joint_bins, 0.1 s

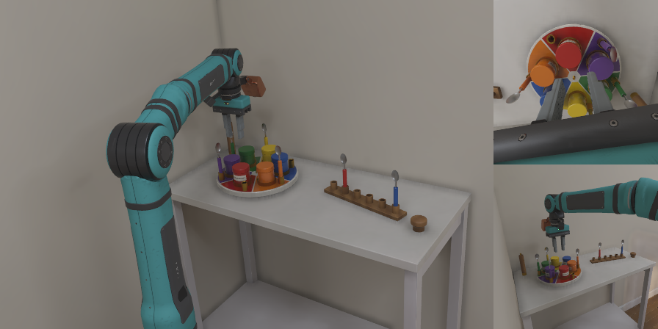R joints 22 -3 94 0 89 14, 584 -212 1045, 0 0 -100, 59 81 0, 33. Base. Camera -1040 -204 1690, 91 -2 -42, -7 -99 -11

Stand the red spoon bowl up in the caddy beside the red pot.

134 128 128 127 128 107 75 128 128 128
